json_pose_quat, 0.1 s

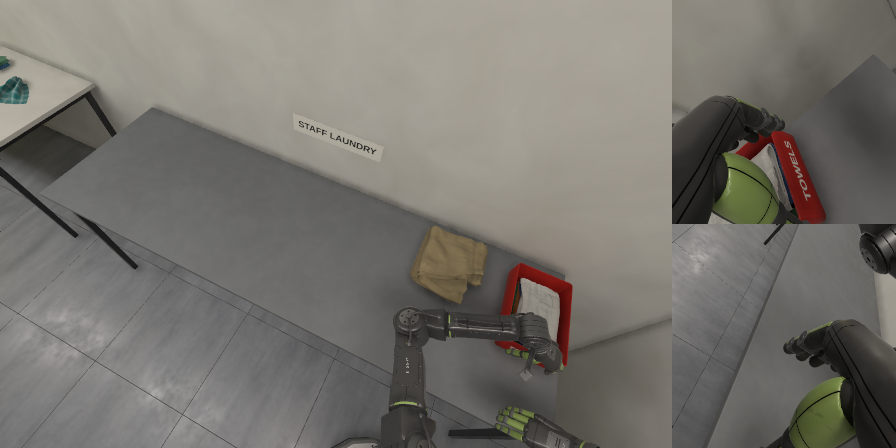R 375 117 246, 7 10 -99, -58 81 4, 96, tips 15 -12 123, 21 104 125, 4 106 125, -13 107 121, -28 103 103. L 528 250 247, 9 10 -99, -64 77 2, 96, tips 15 12 123, 21 -103 125, 4 -106 125, -13 -107 122, -27 -101 104. Base. Camera -119 348 1215, 28 48 -83, 91 -42 7
{"right": {"position": [0.375, 0.117, 0.246], "rotation": [0.051, -0.303, 0.951, 0.039], "gripper": 0.096, "thumb": [0.015, -0.012, 0.123], "index": [0.021, 0.104, 0.125], "middle": [0.004, 0.106, 0.125], "ring": [-0.013, 0.107, 0.121], "little": [-0.028, 0.103, 0.103]}, "left": {"position": [0.528, 0.250, 0.247], "rotation": [0.058, -0.338, 0.939, 0.034], "gripper": 0.096, "thumb": [0.015, 0.012, 0.123], "index": [0.021, -0.103, 0.125], "middle": [0.004, -0.106, 0.125], "ring": [-0.013, -0.107, 0.122], "little": [-0.027, -0.101, 0.104]}, "base": [0.000, 0.000, 0.000]}

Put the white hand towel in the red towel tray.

{"right": {"position": [0.373, 0.115, 0.247], "rotation": [0.053, -0.303, 0.951, 0.039], "index": [0.021, 0.106, 0.125], "middle": [0.004, 0.107, 0.125]}, "left": {"position": [0.526, 0.249, 0.249], "rotation": [0.060, -0.338, 0.939, 0.034], "index": [0.021, -0.105, 0.124], "ring": [-0.012, -0.107, 0.122], "little": [-0.028, -0.104, 0.102]}}
